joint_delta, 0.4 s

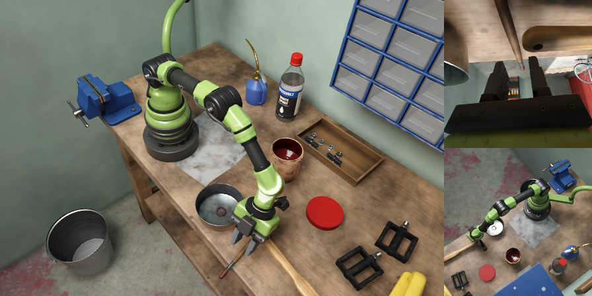R joints 44 73 60 -52 57 91, 252 -355 47, -27 -37 -89, 82 -57 -1, 33. Camera 233 -723 795, -6 67 -74, 100 10 0

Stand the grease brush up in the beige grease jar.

R501505498499495504500
